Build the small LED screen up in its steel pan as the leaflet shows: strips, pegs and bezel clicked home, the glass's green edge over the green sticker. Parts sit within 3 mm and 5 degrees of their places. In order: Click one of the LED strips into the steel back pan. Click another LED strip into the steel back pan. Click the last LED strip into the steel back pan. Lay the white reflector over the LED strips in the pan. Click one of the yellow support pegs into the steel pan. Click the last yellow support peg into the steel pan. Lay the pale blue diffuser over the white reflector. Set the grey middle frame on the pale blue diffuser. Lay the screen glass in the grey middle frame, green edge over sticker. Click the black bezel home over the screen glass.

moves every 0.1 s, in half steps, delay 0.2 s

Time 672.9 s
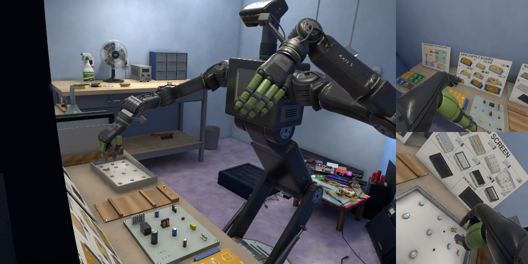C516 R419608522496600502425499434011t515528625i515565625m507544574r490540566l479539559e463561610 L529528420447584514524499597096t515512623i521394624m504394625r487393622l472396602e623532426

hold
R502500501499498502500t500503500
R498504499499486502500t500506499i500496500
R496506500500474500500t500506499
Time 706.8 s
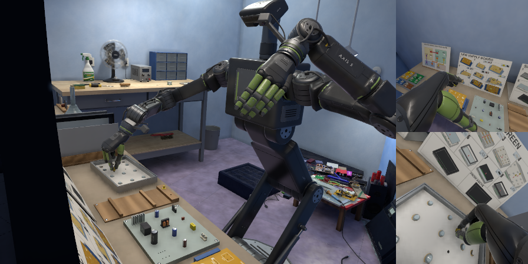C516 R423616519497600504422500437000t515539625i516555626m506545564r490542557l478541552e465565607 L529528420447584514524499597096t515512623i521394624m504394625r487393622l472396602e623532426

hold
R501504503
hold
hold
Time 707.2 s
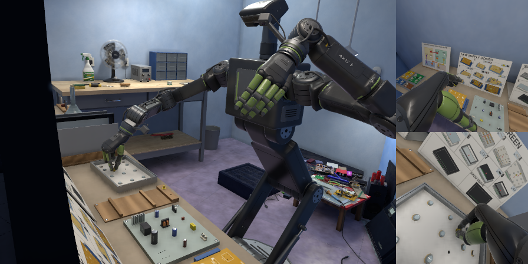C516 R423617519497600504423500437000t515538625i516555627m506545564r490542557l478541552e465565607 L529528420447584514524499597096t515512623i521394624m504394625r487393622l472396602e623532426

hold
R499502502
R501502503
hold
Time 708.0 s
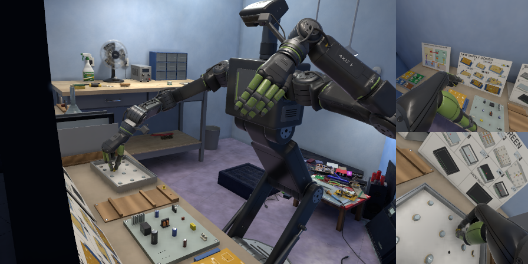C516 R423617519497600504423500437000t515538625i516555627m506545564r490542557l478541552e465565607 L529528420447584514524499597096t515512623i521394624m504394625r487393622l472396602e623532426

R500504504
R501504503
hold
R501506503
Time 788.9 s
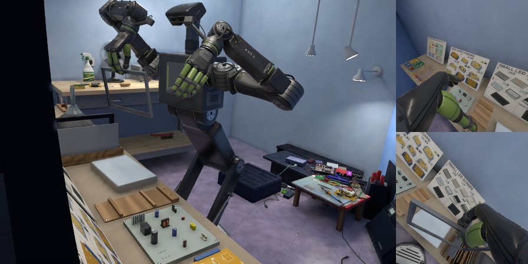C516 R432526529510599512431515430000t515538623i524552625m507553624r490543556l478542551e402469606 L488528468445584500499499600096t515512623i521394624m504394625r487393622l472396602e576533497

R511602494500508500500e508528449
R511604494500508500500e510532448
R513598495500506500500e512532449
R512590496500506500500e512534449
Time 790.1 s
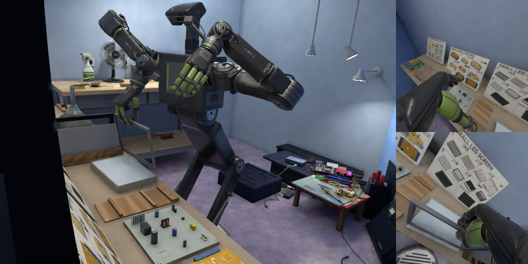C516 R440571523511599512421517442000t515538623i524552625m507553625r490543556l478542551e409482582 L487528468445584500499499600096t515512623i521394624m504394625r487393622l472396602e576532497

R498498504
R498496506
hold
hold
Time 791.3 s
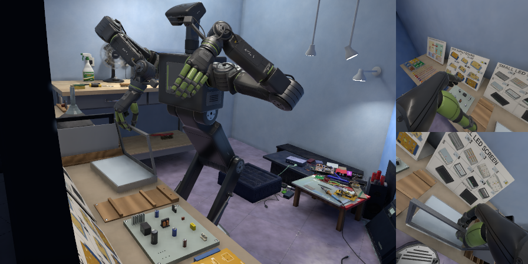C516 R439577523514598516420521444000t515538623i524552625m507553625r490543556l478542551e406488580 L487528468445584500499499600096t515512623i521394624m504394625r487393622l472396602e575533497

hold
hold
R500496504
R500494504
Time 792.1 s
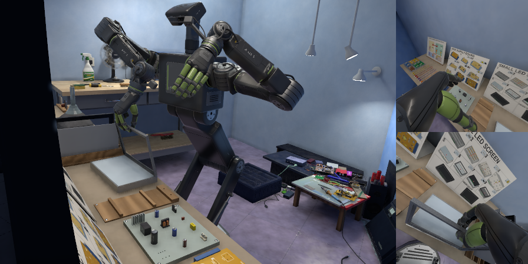C516 R439577523515598517420522444000t515538623i524552625m507553625r490543556l478542551e405489579 L487528468445584500499499600096t515512623i521394624m504394625r487393622l472396602e575533497

hold
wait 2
Rt506491501i500499500m500499500l501500500
Rt505485502i500499500m500499500
Rt504481503i500501500m500501500
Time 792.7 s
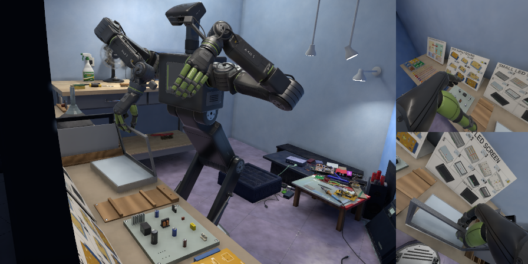C516 R439578523515598517420521444000t515538623i524552625m507553625r490543556l478542551e405489579 L487528468445584500499499600096t515512623i521394624m504394625r487393622l472396602e575533497

R500498504t503481502i500501500m500501500
Rt503480501
Rt504481499
Rt504481498
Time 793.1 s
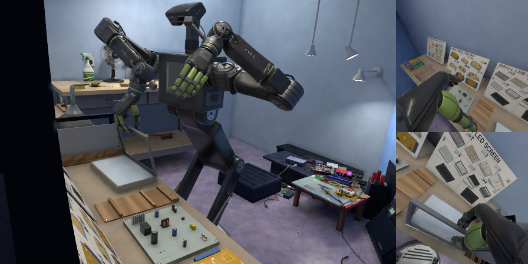C516 R439578523515597517420522444019t520519626i524552625m507553625r490543556l478542551e405489579 L487528468445584500499499600096t515512623i521394624m504394625r487393622l472396602e576533497

Rt504482496
Rt504483496
Rt503486496
Rt502487495
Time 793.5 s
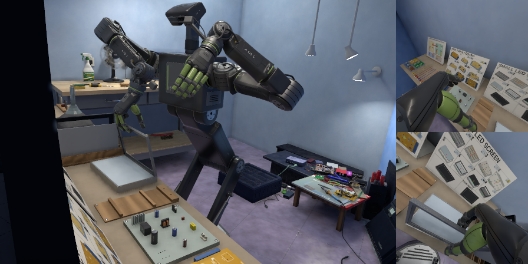C516 R439578524515598517420522444040t525498625i524552625m507553625r490543556l478542551e405489579 L487528468445584500499499600096t515512623i521394624m504394625r487393622l472396602e576533497

Rt505488494
R499498502t506490494
R491500496503496493500t504493496
R484502491505492483500t504497498
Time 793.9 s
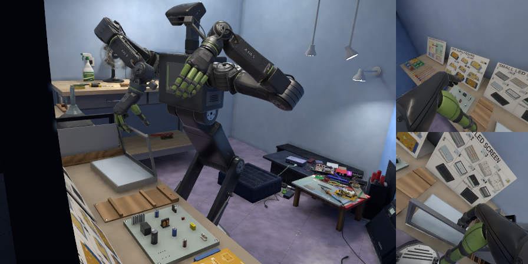C516 R439578524515598517420522444060t530477619i524552625m507553625r490543556l478542551e405489579 L487528468445584500499499600096t515512623i521394624m504394625r487393622l472396602e575533497

R480504490505492478500t504499499
R477504488507492477500t507499498
R469510481512496477500t508499498
R462520472516500476500t507499498
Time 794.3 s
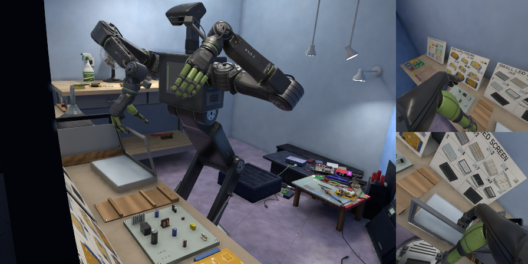C516 R437579522524595521425531442066t536472615i524552625m507553625r490543556l478542551e399493582 L487528468445584500499499600096t515512623i521394624m504394625r487393622l472396602e575533497

R455528467518500477500t506499498
R455534467517500479500t507497496
R458540470514500482500t508498496
R462542472509500489500t507499497e510552476
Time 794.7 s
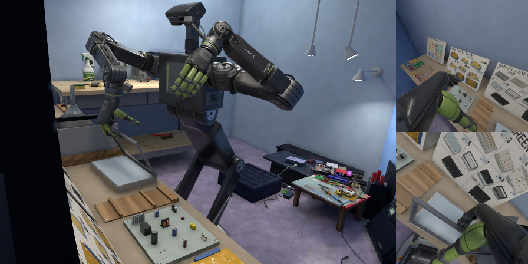C516 R429583516539587532433550445065t545473614i524552625m507553625r490543556l478542551e394505581 L487528468445584500499499600096t515512623i521394624m504394625r487393622l472396602e576533497

R465546475505500493500t505500498e514546476
R470548479502500496500t505500498e513546479
R473550482t506500498e512548481
R476550484e516540483
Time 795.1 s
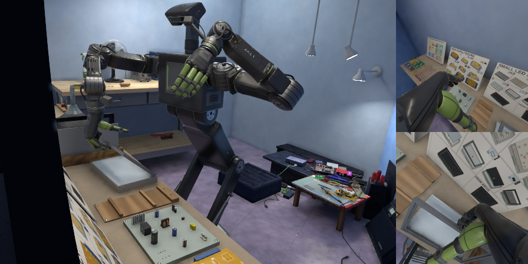C516 R422591510547579538439561450067t553471610i524552625m507553625r490543556l478542551e395517576 L487528468445584500499499600096t515512623i521394624m504394625r487393622l472396602e576533497

R483550489t506499497
R486548492t507497495
R490546494t507496494
R493542495t507496493
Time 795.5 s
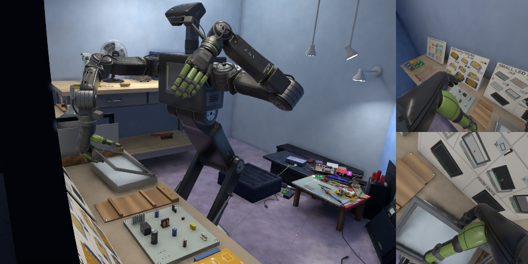C516 R416602506548578539440562450062t560476610i524552625m507553625r490543556l478542551e398526572 L487528468445584500499499600096t515512623i521394624m504394625r487393622l472396602e576533497

R496536498497500503500t507496493
R497530501495500507500
R498520504491500511500
R500510504484500517500t504501498
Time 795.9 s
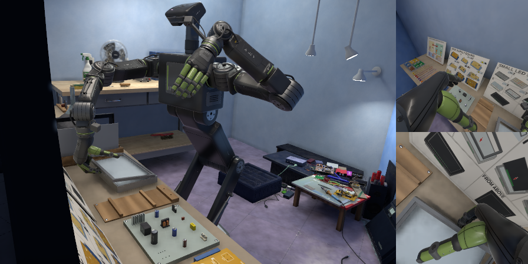C516 R414613504547579539439561450064t571474603i524552625m507553625r490543556l478542551e400533571 L487528468445584500499499600096t515512623i521394624m504394625r487393622l472396602e575533497

R499504502479500524500t505501497e485480509
R501504503478500528500t506501497e487486510
R499500502478500528500t506501496e487492510 Le504500502
R496496498476500527500t505499495e491496507
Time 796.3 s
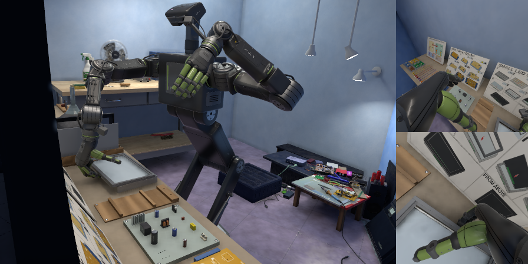C516 R413617503537588530432548444063t576475600i524553625m507553625r490543556l478542551e398531572 L487528468445584500499499600096t515512623i521394624m504394625r487393622l472396602e576533497

R494494498479500526500t505496493e489506511
R495488496481500520500t505499494 Le498500499
R497490501488500513500t505501496e493512508
R499486502t504501496e493512508
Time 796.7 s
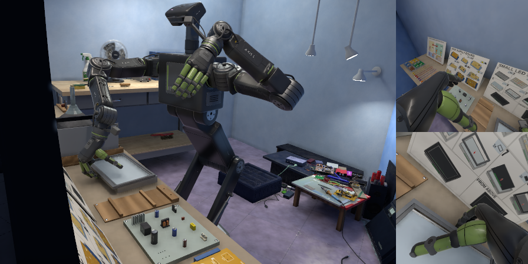C516 R412617502518597515425523438062t583476595i524553625m507553625r490543556l478542551e395530575 L487528468445584500499499600096t515512623i521394624m504394625r487393622l472396602e575533497

R504494510t503501497
R509494515t504500497
R514496512t502500499
R516498509t503500497
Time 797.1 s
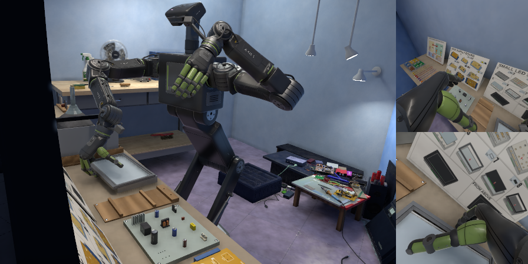C516 R412616502513599510424516437060t589478590i524553625m507553625r490543556l478542551e393531576 L487528468445584500499499600096t515512623i521394624m504394625r487393622l472396602e576533497

R515498510t506497491
R510498513
R504498510t505499492
R502498505t505499492
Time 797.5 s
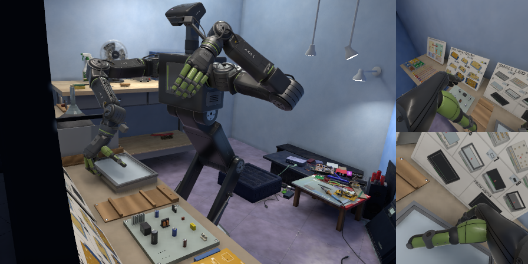C516 R415616504513599510424516437056t594482588i524553625m507553625r490543556l478542551e393531576 L487528468445584500499499600096t515512623i521394624m504394625r487393622l472396602e576533497

R497492501495500507500
R493486497491500511500
R494488498t504501496
Rt504502495
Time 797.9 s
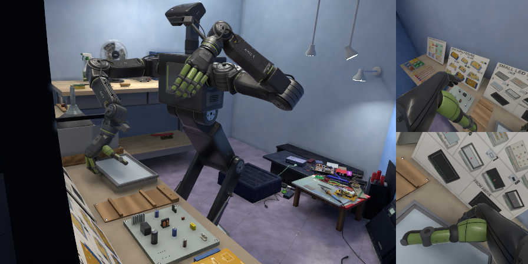C516 R415615505511599508424514437056t601483579i524553625m507554625r490543556l478542551e393530577 L487528468445584500499499600096t515512623i521394624m504394625r487393622l472396602e576533497

Rt504500493
Rt504497491
R499494502t493496508i500508501m500508501r500498510l501497509
R501474503499500502500t465496535
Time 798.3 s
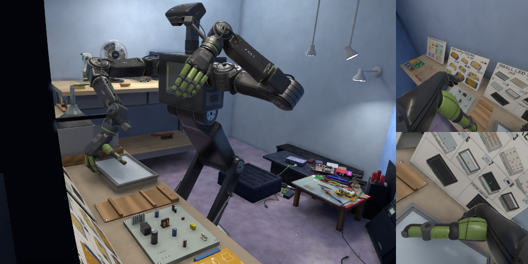C516 R415614504508600506423510436051t606487575i524553625m507553625r490543556l478542551e393529576 L487528468445584500499499600096t515512623i521394624m504394625r487393622l472396602e576533497

R504454506499498502500t433501547e496468505
R515442521496490505500t419515538r500500503e491454511
R529442535490482509500t442516518
R538452546488478513500t471518504
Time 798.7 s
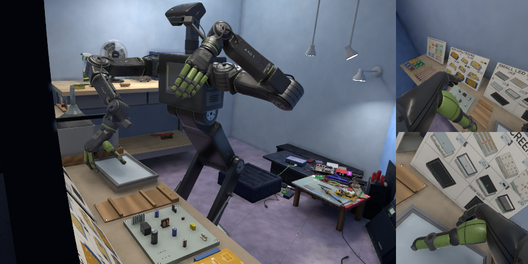C516 R415609504507600506424509436062t573483607i524560626m507561626r490541565l479539559e392526577 L487528468445584500499499600096t515512623i521394624m504394625r487393622l472396602e576532497

R541458549488478514500t492513500e486482518
R541464549488476514500t498511500e484496519
R538466546488478513500t500512500
R523478529493486506500t500514500
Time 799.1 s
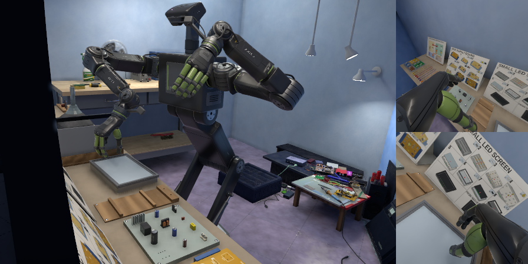C516 R422598513498600498434497425041t515505625i524560626m507561626r490540566l479539560e389518581 L487528468445584500499499600096t515512623i521394624m504394625r487393622l472396602e576532497

R508492512t500515500
Rt500515500
Rt500503499m500499499
R499500502500500500500t500506498i499497498m499496498r500500499l500500499
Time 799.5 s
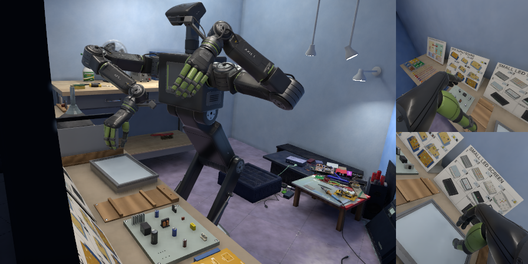C516 R427594518493599491443489419025t515521625i524560626m507561626r490540566l479539560e387517584 L487528468445584500499499600096t515512623i521394624m504394625r487393622l472396602e576532497

Rt500503499i499500499m500499499r500499500l500501500
R498478506499498502500t501510499i499497499m500497499r500500499l500501499
R494442510497492503500t501514497i499496499m500496498r500500497l500500497
R484422519494484504500t501515496i499494498m499494498l501500497e479446547
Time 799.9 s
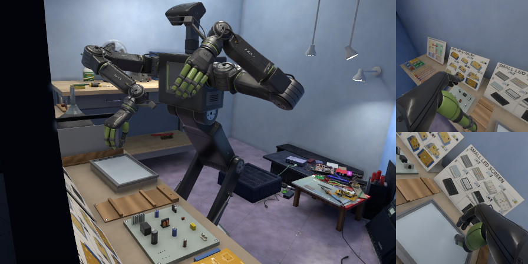C516 R427594518493599491443489419015t515529623i523559624m506559624r490540566l479539559e387517584 L487528468445584500499499600096t515512623i521394624m504394625r487393622l472396602e576532497

R473426528493474506500t499497502i501504501m500504502r500500501l500500501
R466436536493468508500r500500502l500500502
R463440537490466509500t499491503r500500502
R464444535491464507500r500500501l500500501
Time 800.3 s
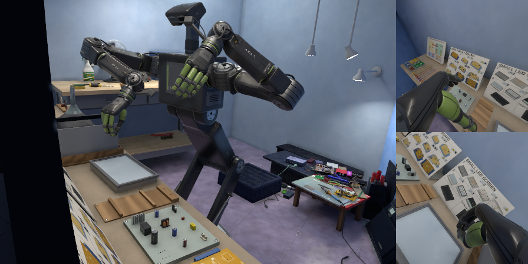C516 R423581521491599487453484413000t516542621i523555624m506555623r490540563l479539557e383508593 L487528468445584500499499600096t515512623i521394624m504394625r487393622l472396602e576532497

R464446535491464507500e474476606
R462454534495464507500
R462468534500464504500
R462484534506464500500
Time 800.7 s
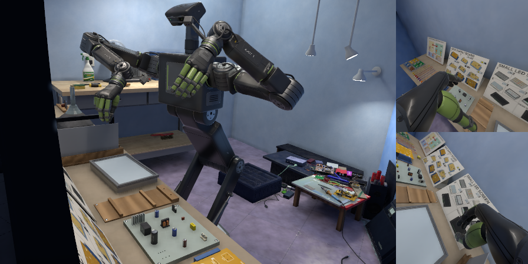C516 R415568528489597477479476405013t515533624i524561625m506561625r490540566l478539559e375503615 L487528468445584500499499600096t515512623i521394624m504394625r487393622l472396602e576532497

R463498532511466500500
R464504531511466500500e506488550
R465508529513468501500e501500539
R465508529513468501500e496514531
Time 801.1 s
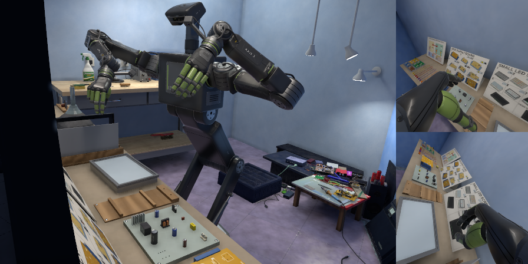C516 R407565535493597479505479402013t515533624i524561625m506561625r490540566l478539559e374499633 L487528468445584500499499600096t515512623i521394624m504394625r487393622l472396602e576532497

R464508531513466499500e491530527
R466510531513466499500e490536520
R468512532515464500500
R468512530515464500500
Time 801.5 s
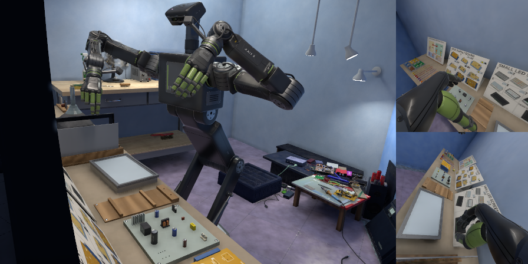C516 R399567541497599487528488405013t515533624i524561625m506561625r490540566l478539559e373502641 L487528468445584500499499600096t515512623i521394624m504394625r487393622l472396602e576532497

R468512530516464498500
R475508524512470498500
R488502514504484500500
hold
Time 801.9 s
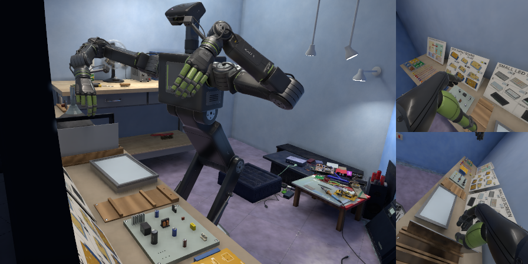C516 R392570548500600498552498414013t515533624i524561625m506561625r490540566l478539559e371509642 L487528468445584500499499600096t515512623i521394624m504394625r487393622l472396602e576532497

hold
hold
hold
hold
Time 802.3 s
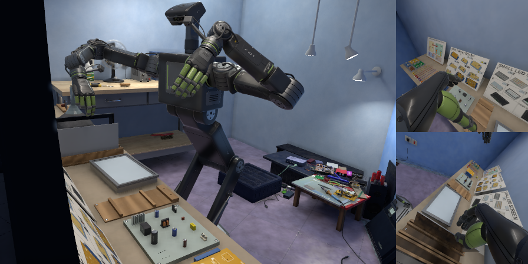C516 R390570549500600500558499418013t515533624i524561625m506561625r490540566l478539559e371511642 L487528468445584500499499600096t515512623i521394624m504394625r487393622l472396602e576532497

R502498501
hold
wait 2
R501532498501500503500
R500562496503500503500e496510477
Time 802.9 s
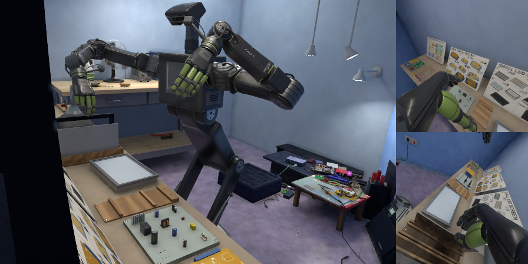C516 R390570549500600500557500418013t515533624i524561625m506561625r490540566l478539559e371511641 L487528468445584500499499600096t515512623i521394624m504394625r487393622l472396602e576532497

R499564497503500503500
R500548500
R501534503
R500524504
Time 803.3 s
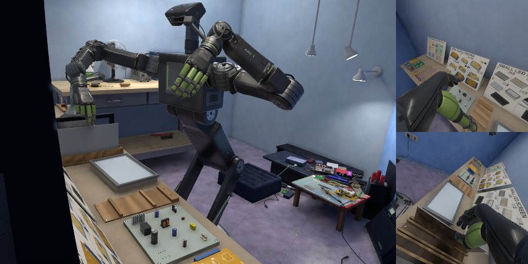C516 R390580548499600502558502418013t515533624i524561625m506561625r490540566l478539559e370513638 L487528468445584500499499600096t515512623i521394624m504394625r487393622l472396602e576533497

R498512504
hold
hold
hold
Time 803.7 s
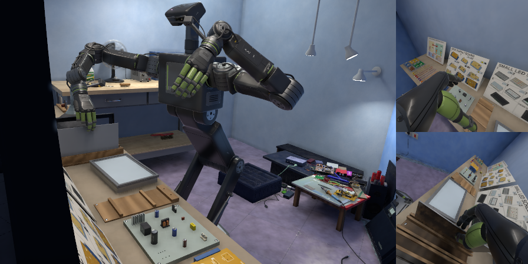C516 R390586549498600502558502418013t515533624i524561625m506561625r490540566l478539559e370515637 L487528468445584500499499600096t515512623i521394624m504394625r487393622l472396602e576533497

Rt500505500i500496500m500495500
hold
Rt500505500i500495500m500494500
Rt500504500i500495500m500494500
Rt500504500i500495500m500494500
